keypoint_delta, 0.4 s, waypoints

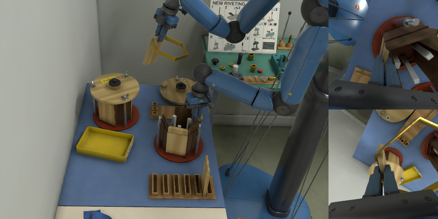R 18 787 1417, -28 96 -1, 70 20 -69, 10. L 186 1003 1147, 0 100 0, -96 0 -30, 7. Base. Camera 1149, 3 64 76, 100 -5 0

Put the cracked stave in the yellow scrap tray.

R500499500508502493494498507 L505485500506500503492500498 B500500500
